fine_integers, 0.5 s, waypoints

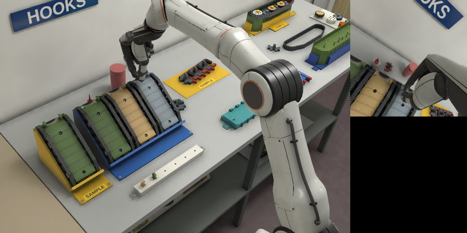R 723 -271 989, -12 4 -99, 94 -30 -13, 1, tips 21 50 177, 22 82 178, 9 62 103, -14 57 92, -30 55 82. Camera 83 585 1773, 37 -65 -67, -84 -54 6
72310,-27134,98882,-24515,-17913,1171,70,2087,5003,17651,2245,8180,17844,931,6226,10324,-1437,5722,9180,-3010,5544,8248

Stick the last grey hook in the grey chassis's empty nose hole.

72570,-26810,98376,-25370,-17371,797,0,2098,5096,17680,2232,8048,17774,926,6214,10300,-1451,5740,9182,-2952,5543,8218
